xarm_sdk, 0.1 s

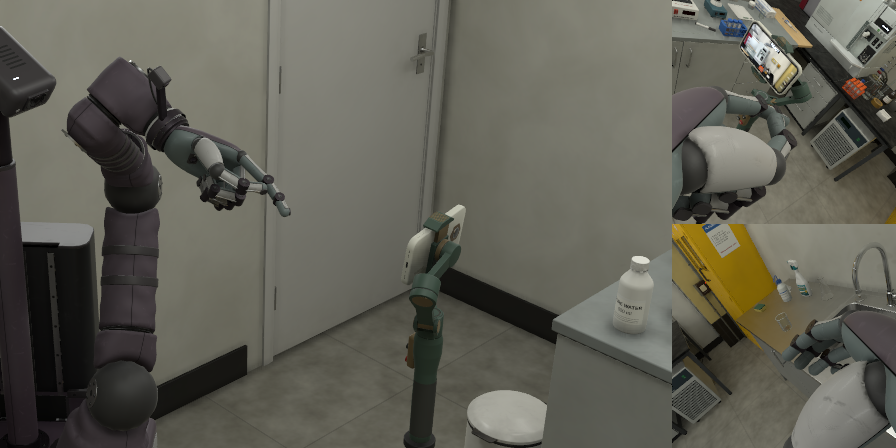R 401 -63 1467, 9 87 -49, 99 -13 -6, 114, tips 15 -24 137, 21 109 141, 4 109 141, -13 110 136, -28 111 118. L 271 383 1536, 84 23 -48, 36 -92 18, 0, tips 35 -90 105, 30 -118 140, 5 -31 68, -9 -29 61, -21 -30 57. Camera 1632 471 2157, -91 4 -42, 2 100 4
right.set_servo_cartesian([401.3, -62.7, 1466.8, -173.2, -60.4, 76.5])
right.set_gripper_position(850)
right.move_thumb(15.1, -24.4, 137.4)
right.move_index(21.1, 109.2, 140.6)
right.move_middle(3.9, 109.5, 140.5)
right.move_ring(-12.6, 110.0, 135.9)
right.move_little(-28.1, 111.1, 118.2)
left.set_servo_cartesian([271.4, 382.5, 1535.8, 159.6, -59.0, 38.9])
left.set_gripper_position(0)
left.move_thumb(34.8, -89.5, 105.5)
left.move_index(29.7, -117.9, 140.4)
left.move_middle(5.2, -30.8, 68.3)
left.move_ring(-9.0, -29.2, 61.5)
left.move_little(-21.4, -30.0, 56.7)

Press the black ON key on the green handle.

right.set_servo_cartesian([401.0, -63.0, 1466.6, -173.2, -60.4, 76.5])
left.set_servo_cartesian([266.2, 388.3, 1524.0, 159.0, -59.0, 39.8])
left.move_thumb(34.8, -89.1, 105.5)
left.move_index(29.7, -117.8, 140.5)
left.move_middle(5.1, -31.5, 67.2)
left.move_ring(-9.1, -29.3, 61.5)
left.move_little(-21.3, -30.0, 56.1)
